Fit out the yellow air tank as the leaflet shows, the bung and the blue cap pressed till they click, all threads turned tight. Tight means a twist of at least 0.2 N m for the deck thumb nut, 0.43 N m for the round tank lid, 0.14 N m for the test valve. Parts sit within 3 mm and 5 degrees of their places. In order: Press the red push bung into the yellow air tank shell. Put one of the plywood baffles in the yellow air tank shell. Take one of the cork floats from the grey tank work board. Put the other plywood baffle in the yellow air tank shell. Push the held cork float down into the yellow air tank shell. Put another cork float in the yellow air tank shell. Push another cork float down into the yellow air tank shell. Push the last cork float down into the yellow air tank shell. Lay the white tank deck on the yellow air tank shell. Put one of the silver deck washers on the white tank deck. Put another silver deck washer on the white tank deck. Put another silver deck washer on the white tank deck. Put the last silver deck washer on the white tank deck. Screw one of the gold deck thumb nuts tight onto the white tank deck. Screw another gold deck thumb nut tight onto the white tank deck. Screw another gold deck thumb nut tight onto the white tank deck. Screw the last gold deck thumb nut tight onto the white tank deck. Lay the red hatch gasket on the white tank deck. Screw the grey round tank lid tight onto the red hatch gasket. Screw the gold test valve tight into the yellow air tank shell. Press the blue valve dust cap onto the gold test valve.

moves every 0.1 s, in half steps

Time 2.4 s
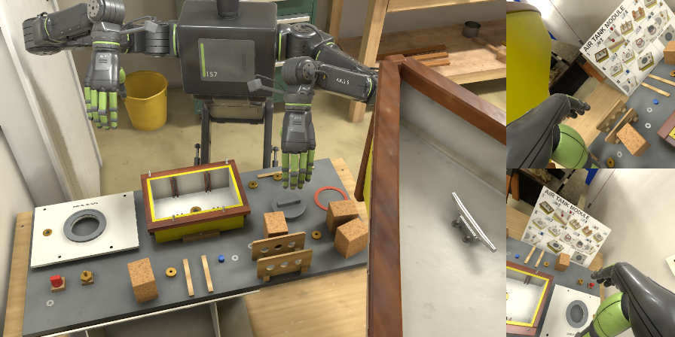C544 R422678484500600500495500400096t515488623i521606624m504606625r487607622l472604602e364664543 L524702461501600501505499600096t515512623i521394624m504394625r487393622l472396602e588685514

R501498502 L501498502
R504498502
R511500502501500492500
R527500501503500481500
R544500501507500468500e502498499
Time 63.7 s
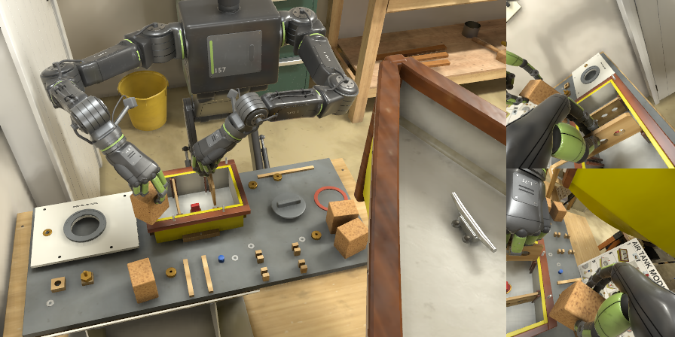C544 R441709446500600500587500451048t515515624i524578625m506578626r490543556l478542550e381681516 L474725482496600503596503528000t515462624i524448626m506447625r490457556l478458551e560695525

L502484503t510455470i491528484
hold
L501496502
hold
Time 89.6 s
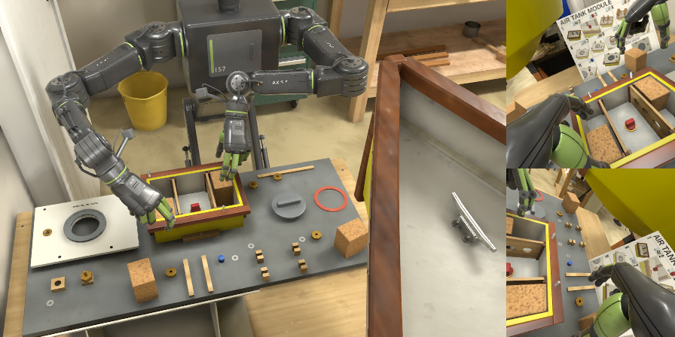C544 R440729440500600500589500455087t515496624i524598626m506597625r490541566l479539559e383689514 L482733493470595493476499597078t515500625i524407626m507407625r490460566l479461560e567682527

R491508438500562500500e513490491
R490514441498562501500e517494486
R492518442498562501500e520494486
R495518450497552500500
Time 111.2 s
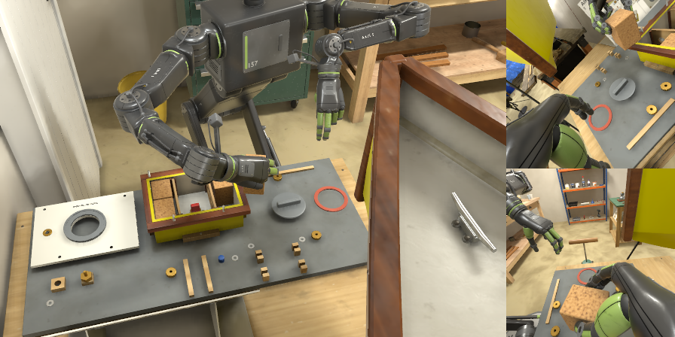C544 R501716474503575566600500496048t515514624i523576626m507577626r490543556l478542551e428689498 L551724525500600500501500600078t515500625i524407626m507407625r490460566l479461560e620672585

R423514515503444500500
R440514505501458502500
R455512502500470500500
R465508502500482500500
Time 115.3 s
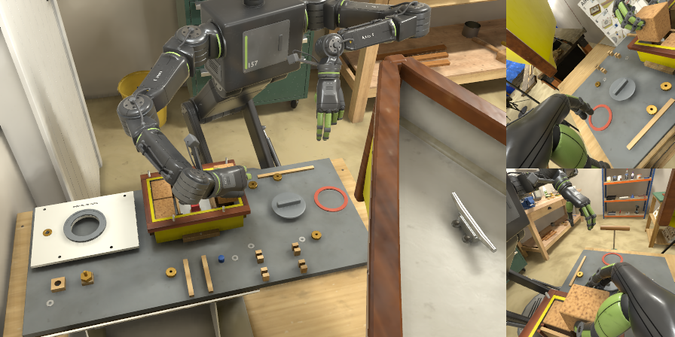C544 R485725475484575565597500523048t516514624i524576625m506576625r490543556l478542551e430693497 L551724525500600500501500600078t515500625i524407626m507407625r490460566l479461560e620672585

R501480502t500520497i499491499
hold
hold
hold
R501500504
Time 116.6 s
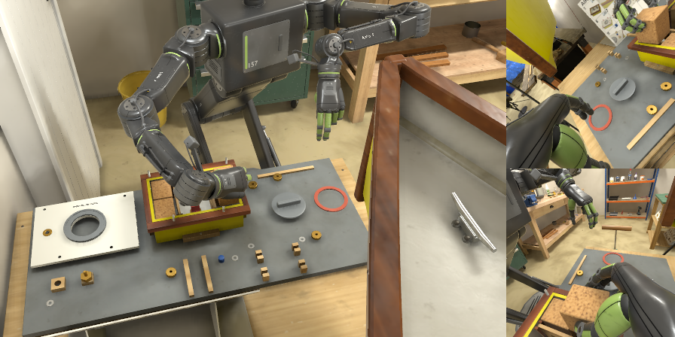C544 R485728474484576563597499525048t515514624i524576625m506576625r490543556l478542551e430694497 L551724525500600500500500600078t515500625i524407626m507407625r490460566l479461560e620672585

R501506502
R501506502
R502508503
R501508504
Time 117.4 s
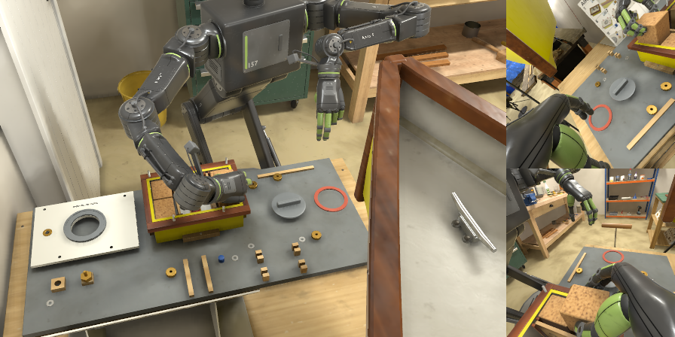C544 R485731474484576563597499525048t515514624i524576625m506576625r490543556l478542551e430695497 L551724525500600500501500600078t515500625i524407626m507407625r490460566l479461560e620672585

R502514503
R501526504
R500528503
R501524502
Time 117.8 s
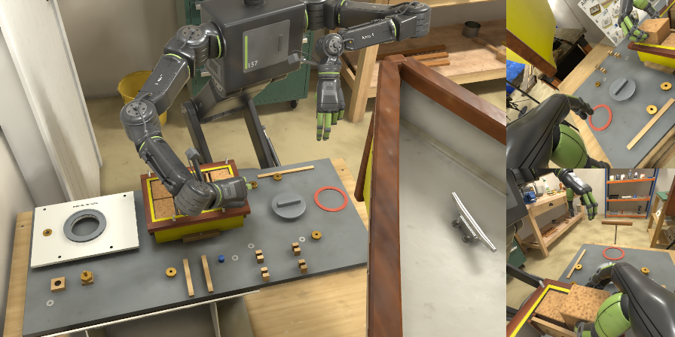C544 R485737474484576563597499525048t515514624i524576625m506576625r490543556l478542551e431697498 L551724525500600500500500600078t515500625i524407626m507407625r490460566l479461560e620672585

R502518503
R502510503t500515498i500493499m500492498
Rt500505500i500498500m500497500
R501500502t500499500i500501500m500501500
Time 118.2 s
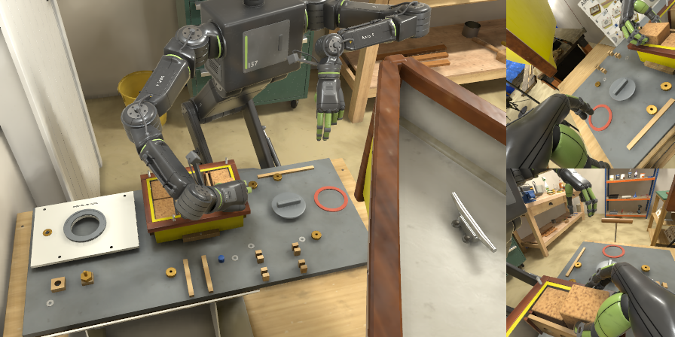C544 R485739474484576563597499525050t515512625i524577625m506577626r490543556l478542551e431699498 L551724525500600500501500600078t515500625i524407626m507407625r490460566l479461560e620672585

Rt500497500i500503500m500503500
Rt500496500i500505500m500505500
hold
Rt500499500m500504500
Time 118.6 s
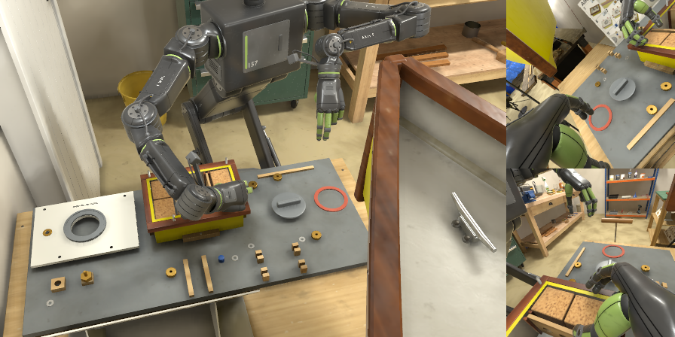C544 R485739474484576563597499525058t515509625i524582625m506581625r490543556l478542551e431699497 L551724525500600500500500600078t515500625i524407626m507407625r490460566l479461560e620672585

Ri500501500
R501496504m499503500
R501484504
R500470503e497482500
R500462503i500501500r500499502l500499501
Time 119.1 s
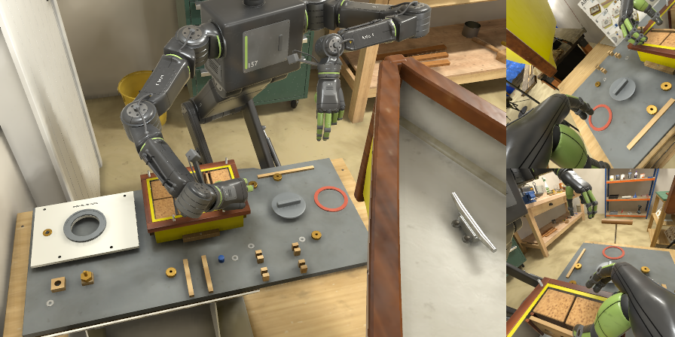C544 R485737474484576563597500525059t515509625i524582625m505584625r490543556l478542551e431697497 L551724525500600500500500600078t515500625i524407626m507407625r490460566l479461560e620672585

R500462503t500501500m501500500r500498506l501497503
R501476502r500499504l501498506
Rt500501500r500497504l501499504
Rr500498504
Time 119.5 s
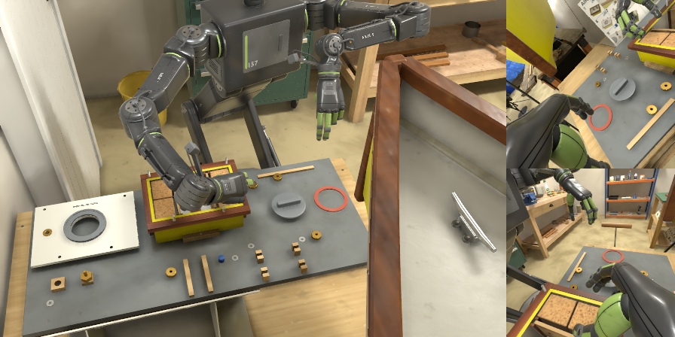C544 R485732474484576563597499525059t515509625i524583625m506584625r490541561l479540556e431695497 L551724525500600500500500600078t515500625i524407626m507407625r490460566l479461560e620672585

R501498504l500500502
hold
Rr500500502l500500502
R497496502497502500500t500494500i500507500m500506500r500501502 L498496501
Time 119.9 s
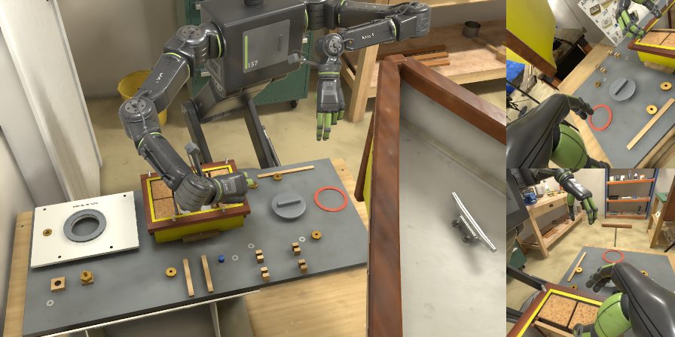C544 R485732474484576563597499525059t515510625i524583625m506584625r490539565l478540558e430695497 L551724525500600500500500600078t515500625i524407626m507407625r490460566l479461560e620672585

R477494494494508499500t500492500i500509500m500509500l500500501 L488492486500508500500
R449488487492518499500m500507500l501500501 L474486469500518500500
R419484478486532498500 L457478452500532500500
R398482473482544498500 L446472440500546500500
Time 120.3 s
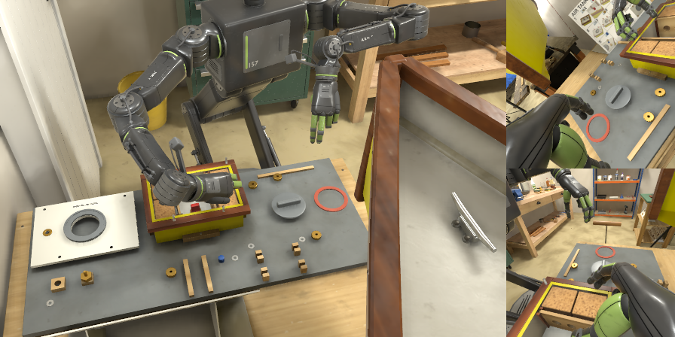C544 R475730471493580559599500512075t515502625i524591625m506592625r490540566l479540559e420694502 L546722519500600500514500599078t515500625i524407626m507407625r490460566l479461560e617672580

R387482471477552499500 L440470432500556500500
R386482472475556503500 L440470427500560500500
R383482472475558505500 L440468425498564501500
R385488471476556507500 L441468426498562501500
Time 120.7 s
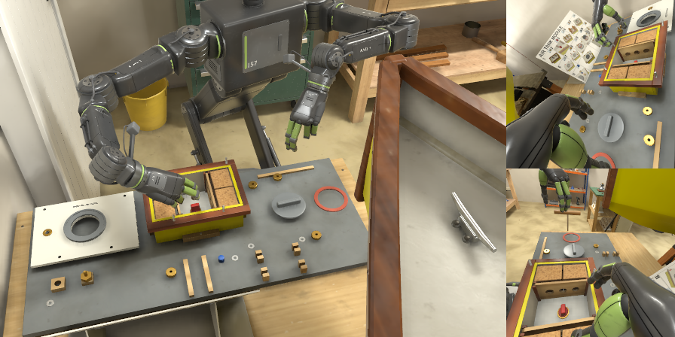C544 R451727463513590542596500471075t515502625i524592625m506592625r490540566l479540559e399689518 L533715502500600501555499583078t515500625i524407626m507407625r490460566l479461560e606673568

R386496470477556509500 L448472436498554501500e430510441
R386504470478558513500 L456478448498544501500
R390518472480556516500 L467482462497532500500
R394532474481556518500e467492557 L476486473497522500500
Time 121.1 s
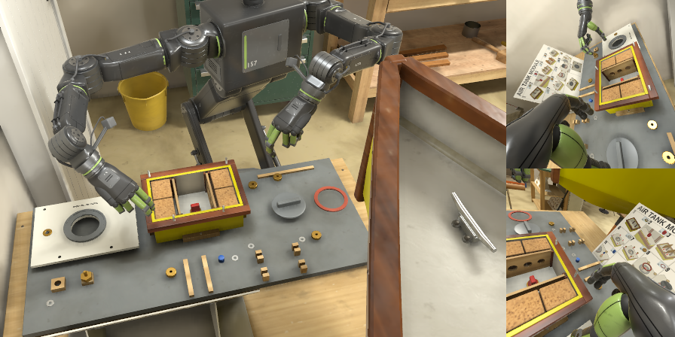C544 R426729455518596520575500434075t515502625i524592625m506592625r490540566l479540559e388685533 L523711490500600501580500560078t515500625i524407626m507407625r490460566l479461560e593675557

R401548474482556520500 L482488478
R408558474485556520500 L486490483
R418558477488552521500
R430552480491544518500 L500498500
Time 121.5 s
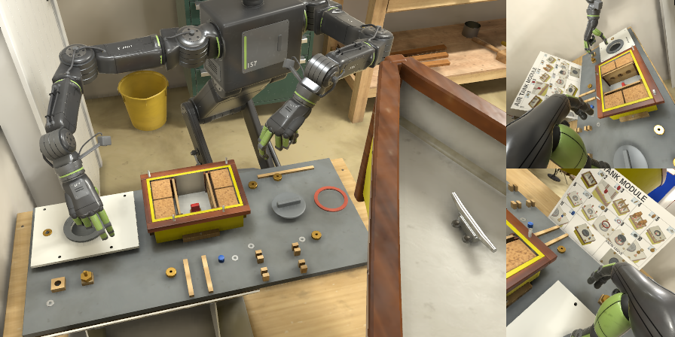C544 R405742449508600504542500409075t515502625i524592625m506592625r490540566l479540559e384683542 L519709486500600500583500556078t515500625i524407626m507407625r490460566l479461560e587676555

R448540485493534515500 L502498503500500500500
R460530489495524511500
R473520492
R479516495500504503500
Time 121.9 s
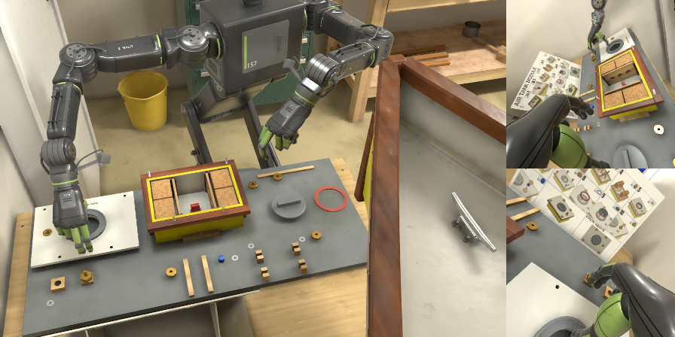C544 R395749445501600499525499403075t515502625i524592625m506592625r490540566l479540559e384683542 L520709486500600500583500556078t515500625i524407626m507407625r490460566l479461560e587676555

R489506498
hold
hold
hold
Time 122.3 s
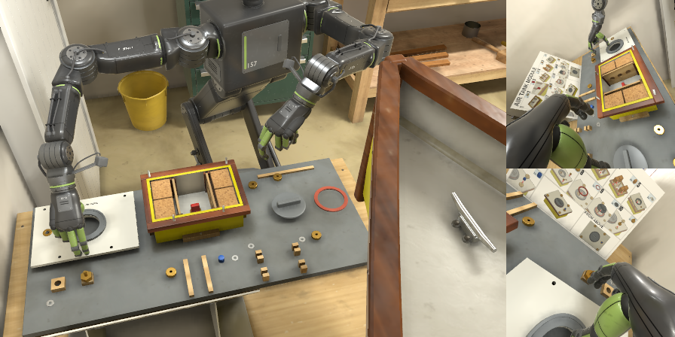C544 R393750445500600499524499403075t515502625i524592625m506592625r490540566l479540559e385683541 L520709486500600500583500556078t515500625i524407626m507407625r490460566l479461560e587676555

hold
R500514503
R499532506
R501536504
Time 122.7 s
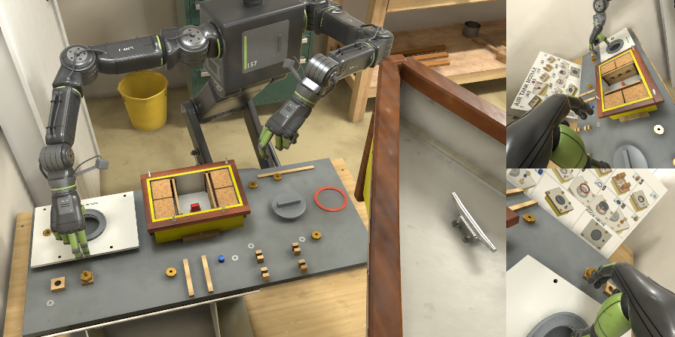C544 R393753445500600499524499403075t515502625i524592625m506592625r490540566l479540559e385683540 L520709486500600500583500556078t515500625i524407626m507407625r490460566l479461560e587676555

R500532503
R500524503501500502500
R501516504
R502506503500500500500
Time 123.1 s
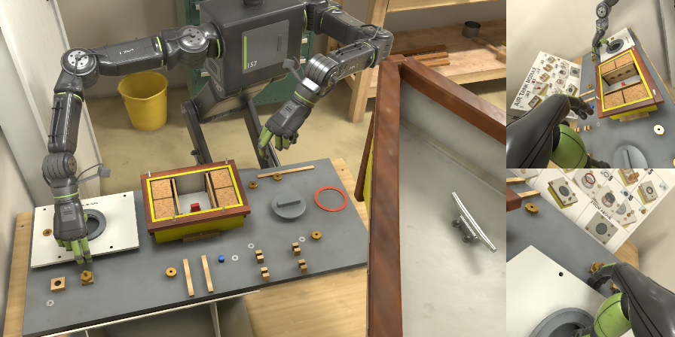C544 R393760445500600500524500403075t515502625i524592625m506592625r490540566l479540559e386684538 L520709486500600500583500556078t515500625i524407626m507407625r490460566l479461560e587676555

R502500503
hold
hold
Rt500504500i500495500m500495500
hold
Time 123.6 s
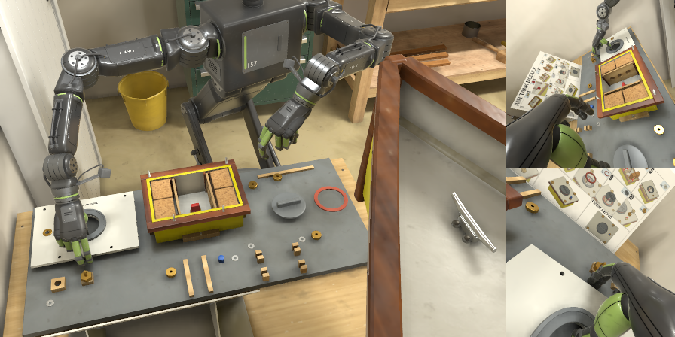C544 R393760445500600500524500403073t515503625i524590625m506591625r490540566l479540559e386684538 L520709486500600500583500556078t515500625i524407626m507407625r490460566l479461560e587676555

Rt500504500i500495500m500495500
Rt500504500i500495500m500495500
Rt500504500i500495500m500495500
Rt500504500i500495500m500495500
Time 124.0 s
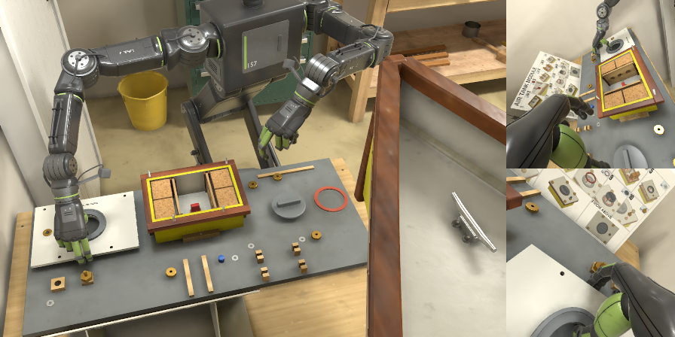C544 R393760445500600500524500403061t515508624i524584625m506584625r490540566l479540559e386684538 L520709486500600500583500556078t515500625i524407626m507407625r490460566l479461560e587676555

Rt500504500i499500500m500500499
Rt501518498i499491499m500492498r500500499l500500499
Rt502538493i498481498m499482496r500500497l500500497
Rt504551484i498473495m499474493
R501496502r500500497l501500498 L501498502
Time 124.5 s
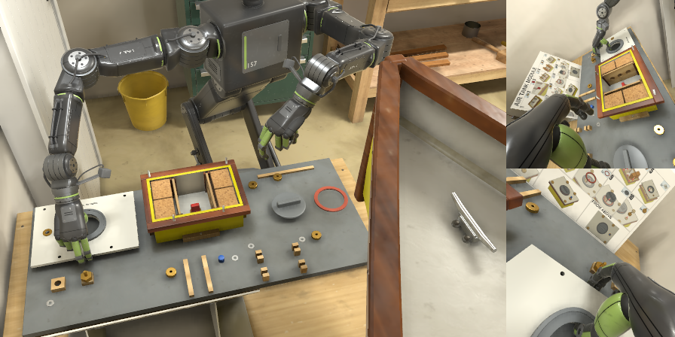C544 R393761445500600500524500403057t515511625i523582625m506582625r490540563l479540557e386684538 L520709486500600500583500556078t515500625i524407626m507407625r490460566l479461560e587676555

Rt505552482i498471494m500473492r500500497l501501498
Rt505552481l500500498
Rm499473492r500500497l500500498
hold
Rr500501497l500501498
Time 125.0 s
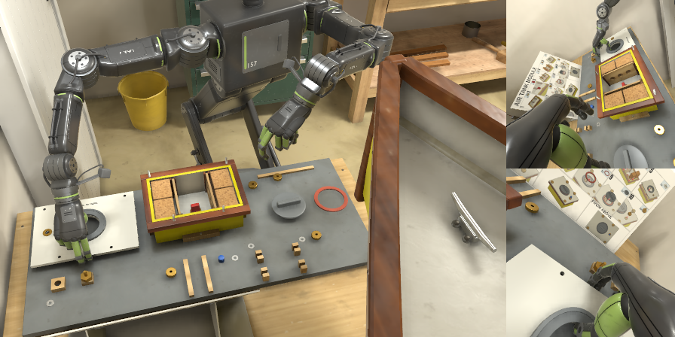C544 R393760445500600500524500403056t515511625i524582625m506582625r490540560l479540554e386685538 L520709486500600500583500556078t515500625i524407626m507407625r490460566l479461560e587676554

hold
R502488503
R505476504r500501498l500501498
R509454503
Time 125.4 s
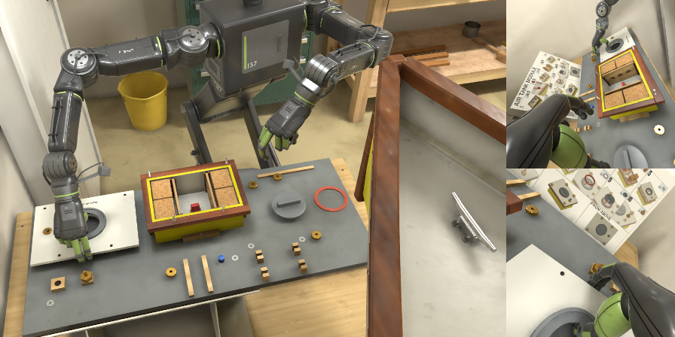C544 R393758445500600500524500403056t515511625i524582625m506582625r490541557l478542551e385684539 L519709485500600500583500556078t515500625i524407626m507407625r490460566l479461560e587676554

R516430506
R523406508r499501499
R528388509
R542386515e495496513
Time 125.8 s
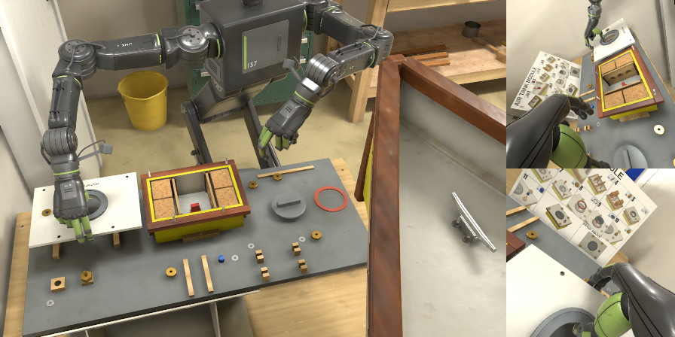C544 R399738446500600499524499403056t515511625i524582625m506582625r490542556l478542551e384681544 L520709486500600500583500556078t515500625i524407626m507407625r490460566l479461560e587676555

R563396517e497500507
R585422521e500502497
R606456526
R617480528
